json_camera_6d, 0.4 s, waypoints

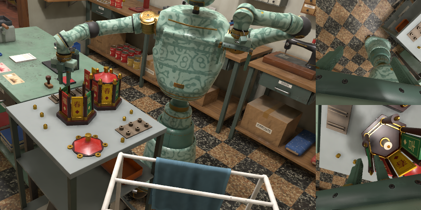R -449 -110 1439, -13 86 50, 97 22 -11, 27. L 315 -176 1285, -13 86 49, -95 -26 20, 110. Base. Camera 852, 13 -86 -50
{"right": {"position": [-0.449, -0.110, 1.439], "rotation": [0.203, -0.471, 0.859, 0.970, 0.217, -0.110], "gripper": 0.027}, "left": {"position": [0.315, -0.176, 1.285], "rotation": [-0.295, 0.439, -0.849, -0.947, -0.255, 0.197], "gripper": 0.110}, "base": [0.000, 0.000, 0.000]}

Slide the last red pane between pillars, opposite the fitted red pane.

{"right": {"position": [-0.434, -0.155, 1.479], "rotation": [-0.048, -0.510, 0.859, 0.990, 0.087, 0.108], "gripper": 0.027}, "left": {"position": [0.315, -0.176, 1.285], "rotation": [-0.295, 0.439, -0.849, -0.947, -0.255, 0.197], "gripper": 0.110}, "base": [0.000, 0.000, 0.000]}
